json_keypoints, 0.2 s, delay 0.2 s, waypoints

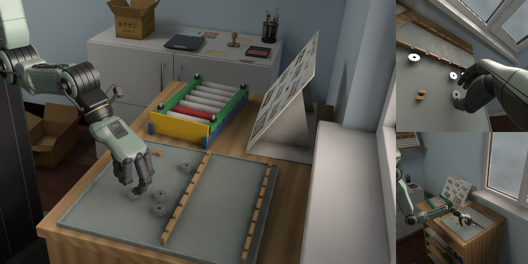R 592 -87 54, 2 0 -100, 99 -10 2, 38, tips 20 27 149, 31 84 150, 8 84 150, -13 48 80. Base. Camera 1153 -718 668, -45 74 -49, 84 54 4
{"arm": {"points": [589.4, -87.0, 173.9, 562.8, -83.9, 53.4, 620.5, -89.8, 54.5], "thumb": [19.5, 27.3, 148.9], "index": [30.8, 84.5, 150.2], "middle": [8.0, 84.3, 149.9], "ring": [-13.4, 48.4, 79.7]}, "base": [0.0, 0.0, 0.000]}

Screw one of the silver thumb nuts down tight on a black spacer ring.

{"arm": {"points": [589.2, -86.0, 154.0, 562.7, -82.8, 33.5, 620.3, -88.7, 34.6], "thumb": [19.4, 27.1, 148.8], "index": [30.8, 84.4, 150.2], "middle": [8.1, 83.7, 149.9], "ring": [-13.8, 48.4, 79.4]}, "base": [0.2, 0.0, -0.001]}
